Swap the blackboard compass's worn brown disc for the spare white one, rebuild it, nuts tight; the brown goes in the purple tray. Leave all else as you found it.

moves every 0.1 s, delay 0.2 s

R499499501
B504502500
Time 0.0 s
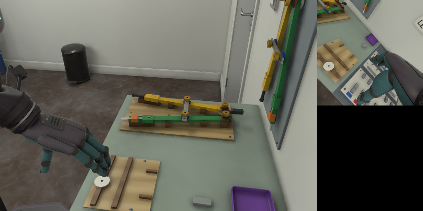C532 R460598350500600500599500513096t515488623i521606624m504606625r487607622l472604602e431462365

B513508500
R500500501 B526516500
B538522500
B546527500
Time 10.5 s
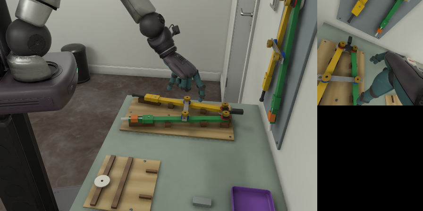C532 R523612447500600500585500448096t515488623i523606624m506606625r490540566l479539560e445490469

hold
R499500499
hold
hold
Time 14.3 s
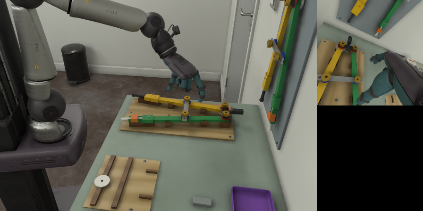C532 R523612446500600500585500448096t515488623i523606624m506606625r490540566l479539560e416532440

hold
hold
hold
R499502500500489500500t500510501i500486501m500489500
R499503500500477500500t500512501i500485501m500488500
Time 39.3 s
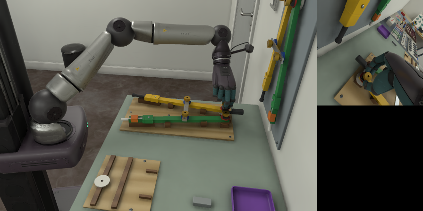C532 R561631460500600500505500400021t515528624i523564625m506564626r490541566l479539559e467575486

R499500500500500500500t500502500i500498499m500497499
R499500500500497500500t500507498i499495498m500493498r500500498l500500499
R498500500500482500500t500507498i499493498r500500497l500500497
R498501501500464500500t501509497m500493498
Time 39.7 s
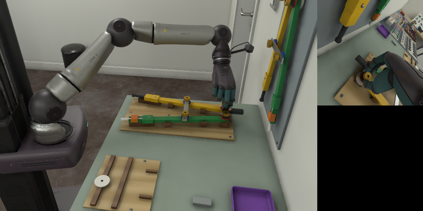C532 R561631460500600500506500400017t515530624i524562625m506562625r490541566l479539559e468575486

R497499501501449500500t501511497i499494499r500500497
R498498501500441500500t500512496i499493498m500493497r500500497l501501498
R499497501500438499500t500513496i499491497m500492497l501501498
R500496500500439499500t500514496m499491497r500500497l501501498
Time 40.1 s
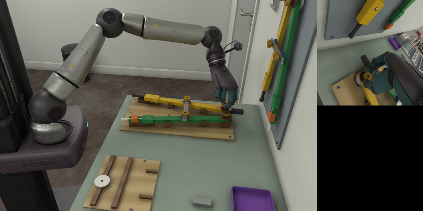C532 R561631460499600500545501411016t516531624i524562626m506562625r490541563l479540556e460567486

R500495499500443499500l500500498
R500495499500447499500r500501497l500500498
R500496499501452499500
R500496499501455499500r500501498l500501498
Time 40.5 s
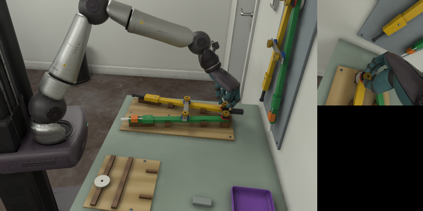C532 R561631460498600500595501468015t516531624i524561625m505561626r490541559l479540553e451548467

R499496499501456499500
R499496498501455499500t500515495r499501498
R499496498501453499500
R499497497501449499500
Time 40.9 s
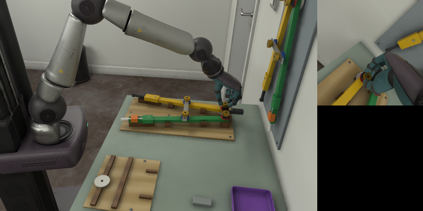C532 R561631460498600500599502514015t516531624i524561625m505561626r490542557l479541551e452545451

R499499496501444499500e527519451
R498501496501440499500
R498502497501437499500
R498502497501437500500t500511496i498494498m501495497
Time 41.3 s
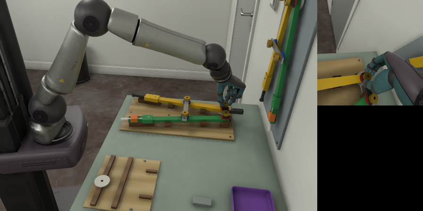C532 R561630460499600499573501568015t516531624i524561625m505561626r490542556l478542551e459547433

R499502498501439501500t500504499i499498499m500498499
R499501498501448501500t500499500i500501500m500501500
R498501498500481501500t500496500i500502500m499502500
R497500497500518501500t499495500i500504500m500504500
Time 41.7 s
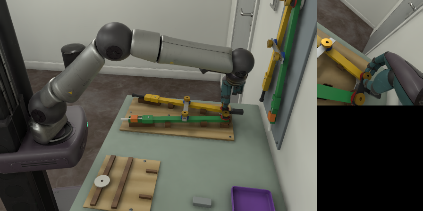C532 R561631460501600500510500600016t517531624i524562625m506562626r490542556l478542551e473561423

R497498497499548501500t499491500i500508499m500510499r500500503l500499502
R498497498500562501500t499494500i500509499m501511499r500499504l500498505
R500496501500567500500i499507500m501507500r500498507l500499504
R500496502500568500500i500501501m501501501
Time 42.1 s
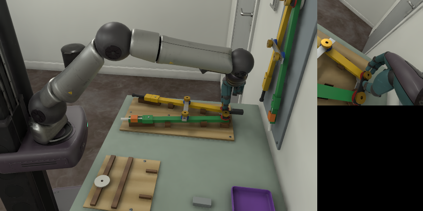C532 R561630459500600500538500592033t516523624i524571625m505571625r490542559l478540553e469556424

R500496503499565500500t499500501r500500503l501500502
R500497502499560499500m500498500r500500502
R500497502500555499500i500499500r500500502l500500502
R500497501500552499500r500500502l500500502e484500568
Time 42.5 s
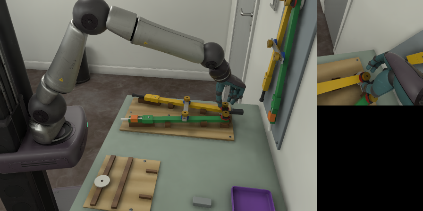C532 R561630460498600500592502539035t515522625i524572626m506572626r490541564l478540557e456545439

R499497502499551499500
R499499502499552500500
R498500503498557499500
R498502503498562500500l501499501
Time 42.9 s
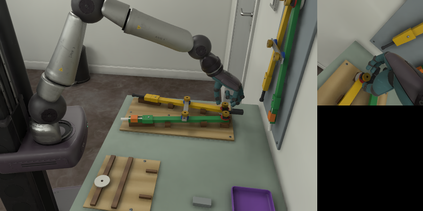C532 R561630460499600501599502487035t515522625i524572626m506572626r490540566l478540558e451545455

R498502503498566500500
R498503500498568500500t500506500i500494500m500494500
R499501499498566500500m500495500
R500500499498560500500t500506500i500494500m500494500
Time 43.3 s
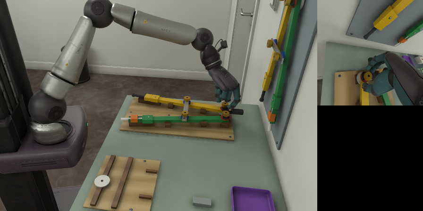C532 R560630461499600502565502424034t515522625i524572626m506572625r490540566l479539559e453556479

R500500499498541501500t500506500i500494500m500494500
R499500499499521501500t500505500i500494500m500495500
R498500500t500506500i500494500m500494500
Rt500502499i499499499m500498499
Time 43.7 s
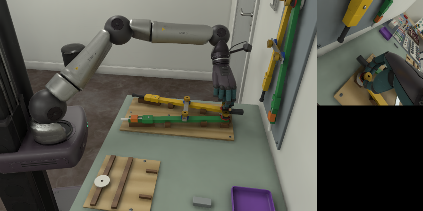C532 R561631460500600500508500400019t515530625i524563626m506564626r490540566l479539559e466573486

Rt501509497i499496498m500495497r500500499l500500499
Rt501515495i498493497m499493496r500500497l500500497
R498500500500490500500t501519494i498491497m499490496l501500497
R497500500500473500500t501517494r500500497
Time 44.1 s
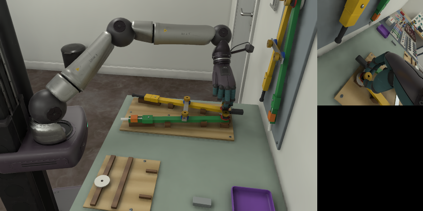C532 R561631460500600500505500400016t515531625i524562625m507563625r490540565l479539559e468575485

R497500501500456500500r500500497l501501497
R497499501500444500500
R498497501500439500500r500500497
R499496500500437500500r500501497l500500498
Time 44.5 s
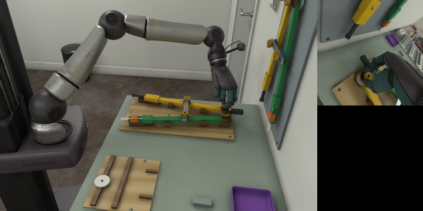C532 R561631461500600500545501411015t516532624i523562625m506563625r490540561l479540555e458564485

R500495499500440499500
R500495498500444499500
R500495498500449498500t499517495r500501498l500501498
R500495498500453498500
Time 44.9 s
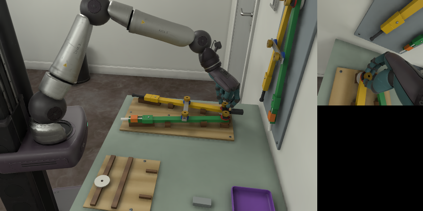C532 R561631461498600500589502454015t516532624i523562625m506563625r490541558l479540553e452552474

R500495498501455498500
R500495498501456499500r499501499l500501499
R500496498501454499500
R500496497501451499500
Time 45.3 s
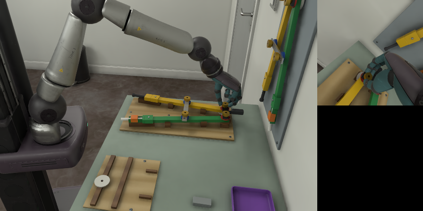C532 R561631460499600500599502514015t515532625i523561625m506562625r490542557l478541551e453544448

R500497496501447499500
R499498495502442499500e530524453
R499499495502439499500e538533460
R499500496502436499500
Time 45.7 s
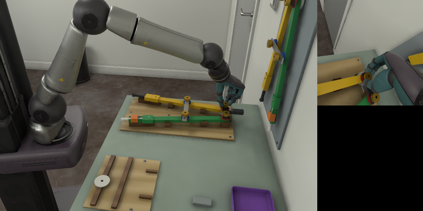C532 R560631460499600499573502568015t515532625i523561625m506563625r489542556l478542551e460549431

R499501497501437499500t499509497i500496499m500495498
R500501498501440500500t500499500i500499500m500499500
R499500498501463500500t500498500i500502500m500502500
R499500497501500500500t500496500i499504500m500504500
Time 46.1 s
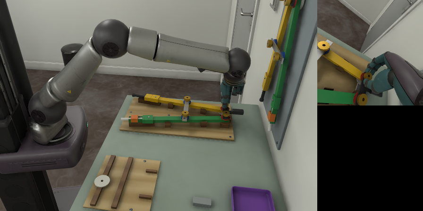C532 R561631460500600499518501598016t515532624i524562625m506563626r489542556l478542551e471559424

R498498497500535500500t499491500i500509500m500510500r500499502l500499501
R498496497500556500500i500510500r500499504l501498505
R499495499500565500500t500495500i500507500m500504500l500499504
R500495501500569500500i500501500r500499507l501498504
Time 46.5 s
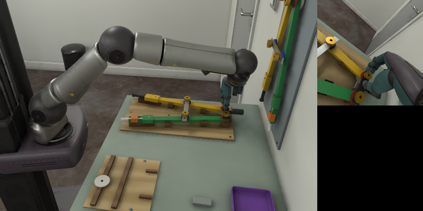C532 R561631459500600500520500598029t515525625i523569626m506570626r490542557l478541551e475563422

R501495503500567500500l501499504
R501495503500563499500r500499505l501499504
R500496502500557499500i500499500
R500496502500553499500
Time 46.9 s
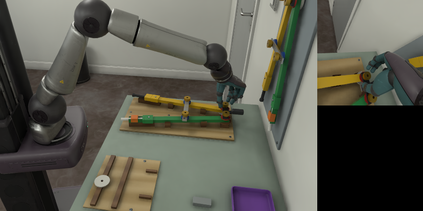C532 R561630460498600500584502555035t515522625i524572625m506572626r490540564l479539557e459548432

R499497501499551499500l500500501e486502569
R499497502499551499500
R499499502499554499500
R498500503499559499500
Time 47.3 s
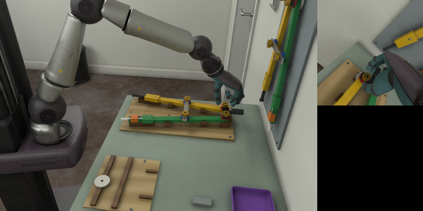C532 R561630460498600501599502487035t515522625i523571625m506572626r490540566l478539559e451545458

R498502503498564499500
R497503502498568500500
R499502501498568500500t500506500i500495500m500494500
R501501499498565500500
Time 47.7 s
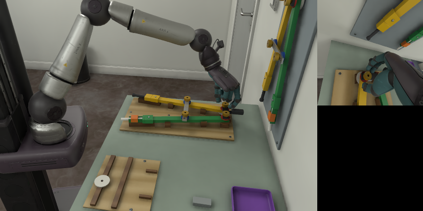C532 R560630461499600502573502432035t515522625i523571625m506572626r490540566l478539559e452553475

R501500499498551501500t500506500i500495500m500494500
R500500499499531501500t500505500i500494500m500494500
Rt500505500i500495500m500494500
Rt499505500i500494500m500494500
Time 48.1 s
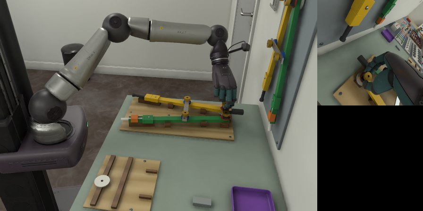C532 R561631460500600500512500401023t516528625i524566626m506566626r490540566l478539559e465571485

Rt500502499i500498499m500498499
Rt500508497i499496498m500496497r500500499l501501499
R499500500500497500500t501515495i499493497m500493496r500500497l501500497
R498500501500482500500t501518494i499491497m500491496
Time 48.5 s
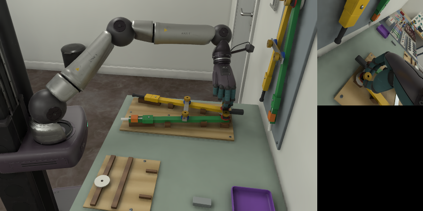C532 R561631460500600500505500400018t515530625i524563626m506563626r490540566l478539559e468574485

R497500501500464500500r500500497l501500497
R497499501500449500500r500500497l501501497
R498498501500441500500t501516495
R499496500500438500500r500500497l500500498
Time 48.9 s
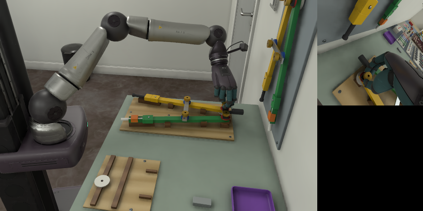C532 R561631461500600500529500404016t516532624i524562625m507562625r490540563l479539556e463570486

R499495499500438499500r500501497l500500498
R500495499500442499500
R500495498500447499500
R500495498501451499500r500501498l500501499
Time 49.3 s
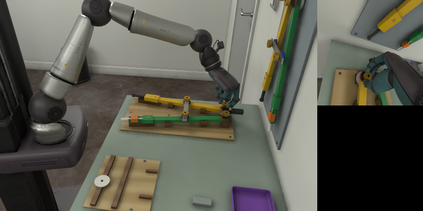C532 R561631460498600500589502454016t516531624i524562625m507562625r490541559l479540553e451550471

R500496498501455498500
R500496498501456498500
R500496499501456499500m499492497r500501499l500501499
R500496498501453499500
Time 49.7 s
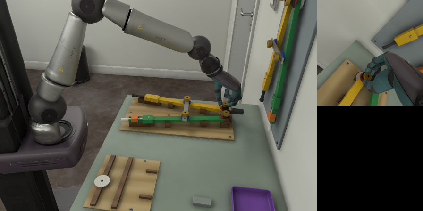C532 R561631460499600500600501508016t516531624i524562625m507562625r490541557l478541552e452544450

R500497497501449499500
R499498496501444499500r500501499e527520450
R498500496501440499500
R498501497501438500500
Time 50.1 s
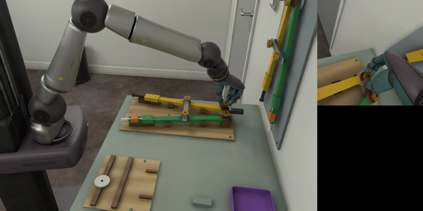C532 R561630460499600499584501555016t516531624i524562625m506561625r490542557l478541551e457546436

R498502498501437500500t501513496i498493498m500494497
R498502498501439501500t500504499i499498499m500498499
R498502499501447501500t500499500i500501500m500501500
R498500498500481501500t500497500i501503500m500503500
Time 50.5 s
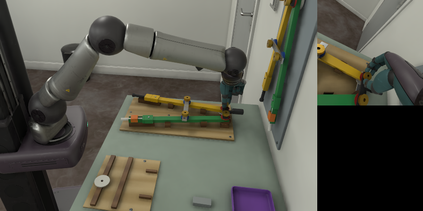C532 R561631460501600500518500598016t517531624i524563625m506562625r490543556l478541551e473561422

R498499497500518501500t500495500i501504500m500505500
R497497497500549501500t499491500i500508500m500510500r500498504l500500503
R498497498500563500500t499494500i499506500r500499504l500499503
R500496501500568500500i499503500m500504500r500498507l501498506
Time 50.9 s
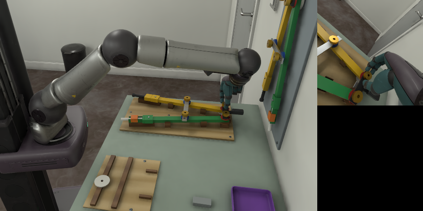C532 R561631459500600500511500599024t516527624i525567625m506566626r490543556l478541551e477565422

R501496502500568500500l500499503
R501496502500565499500m500499500r500499505l500500503
R500496502500560499500r500500502l500500502
R499496502500555499500r500500502
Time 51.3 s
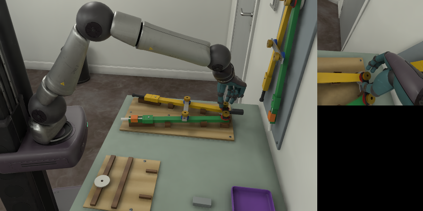C532 R561630459498600500578502563034t516522624i524571625m506572625r490540563l478540556e461549429

R499497501500552499500
R500497501499552499500l500500501e488507572
R499498501499553499500
R498500503498557499500
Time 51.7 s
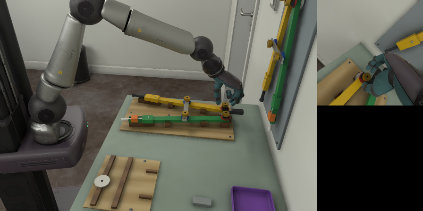C532 R561629460498600501600502503034t516522624i524571625m506572625r490540566l478540558e453544448

R498501503498562499500l501499501
R498502502498567499500
R498502501498569499500t499505500i500495500m500495500
R499501500498567500500
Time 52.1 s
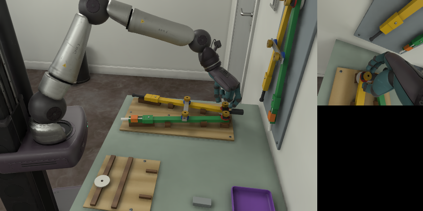C532 R560630461499600502579502439034t516522624i524571625m506572625r490540566l479539559e451551472

R501500499498560500500i500495500m500495500
R501500499499541500500t500504500i500495500m500495500
R499500499t500504500i500495500m500495500
R498500500500508501500t500504500i500495500m500495500
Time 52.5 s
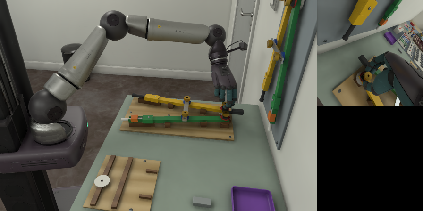C532 R561631460500600500512500401023t515527624i524565625m506566626r490540566l479539560e466572485

Rt500504500i500499500m500500499
Rt500502499i499498499m500498499
Rt501508498i499495498m500495498r500500498l500501498
Rt502514496i498491497m500491497r500500497l500500497
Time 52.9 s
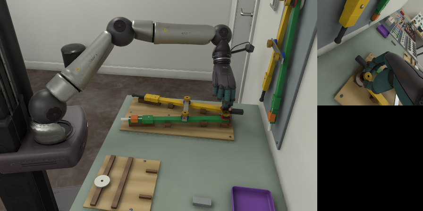C532 R561631460500600500505500400018t515530625i524563626m506563625r490540566l479539560e468574484

R498500500500490500500t502516495i499490497l501500497
R498500500500473499500m500492497r500500497l501500497
R497500501500455499500t501510497i499493498m500495498r500500497
R498499501500444500500t500511497i498492498m500494498l500500498
R499497500500439500500t500513496i498491498m500493498r500500497l500500498
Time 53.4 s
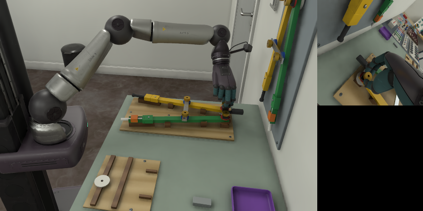C532 R561631461500600500516500401015t516532624i524562625m506562625r490540563l479539556e465571485

R500496499500438500500t500515495i498490497m500492497l500500498
R500495499500440499500r500501497l500501498
R500495498500444499500l500501498
R500495498501449498500
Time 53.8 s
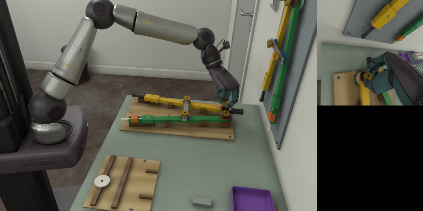C532 R561631460498600500574501433015t516532624i524562626m506561625r491540559l479539554e453555477

R500496498501454498500r499501499l500501499
R500496498501456498500
R500496498500456499500
R500496498500454499500t500516495r500501499l500501499
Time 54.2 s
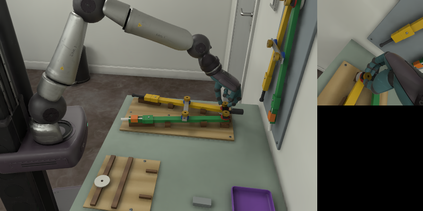C532 R561630460499600500599501489015t516531624i524562625m506561625r490541557l479541552e451545457

R500497498500451499500
R499498497501447500500
R498500496501443500500
R498501496502439500500
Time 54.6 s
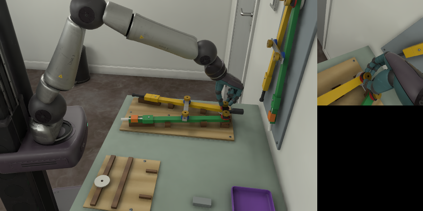C532 R561630460500600499588501548015t516531624i524562625m506561625r490542556l478542551e458547433

R498502497502437500500e544543470
R498502498501437500500t500508498i499495499m500497499
R498502499500440501500t500499500i500499500m500499500
R498501498500463501500t500497500i500502500m500502500
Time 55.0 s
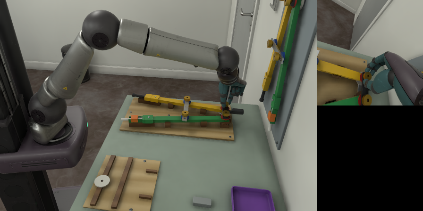C532 R561630460501600500535500594015t516532624i524562625m506561625r490542556l478542551e471559422

R498501497500500501500t500496500i500504500m500504500
R497499497500535501500t499492500i499508499m500510499r500499502l500499501
R497497498500557501500t499494500i499508499m500510499r500497503l501497503
R499496499500566501500i499505499r500499506l500499504
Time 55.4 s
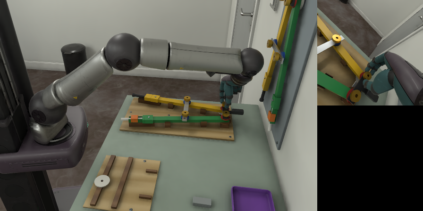C532 R561631460501600500499500600021t516529624i525565626m506564626r490542556l478542551e478566422

R500496501500569500500i500501500m500502500r500499504l500499503
R500496502500567500500t500499500m500499500r500500503l500499506
R500497502500563499500r500500502
R500497502500558499500r500500502
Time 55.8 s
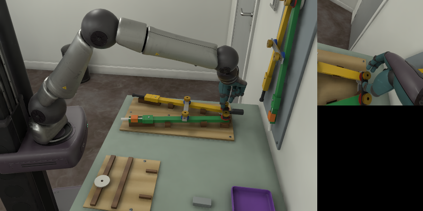C532 R561630459499600499571501570034t515523624i524572625m506573625r490540562l478540555e459548431

R499497501500553499500r500500502
R499497501499551499500r500500502
R499498501499552499500r500500502
R498499502499555499500e497519575
